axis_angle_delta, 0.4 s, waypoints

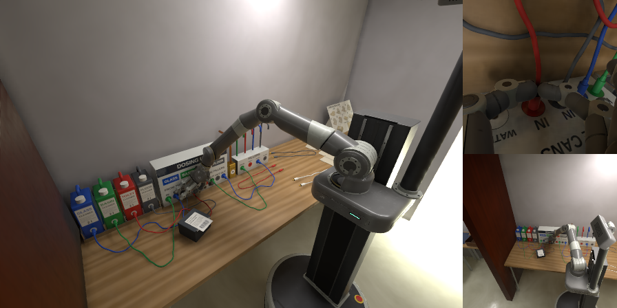R 444 -648 52, 44 -15 -89, 90 12 42, 0, tips 0 -15 161, 30 95 176, 0 7 162, -30 95 177. Base. Camera 816 270 841, -51 -71 -48, -81 59 -1

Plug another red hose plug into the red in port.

position: 0.0 0.0 0.1; rotation: -0.96 -0.10 -0.28 0.2; gripper: 3.7; thumb: 0.0 -1.8 -0.2; index: 0.0 2.6 -1.6; middle: 0.0 2.3 -0.2; ring: 0.0 2.2 -1.3
base: 0.0 0.0 0.0
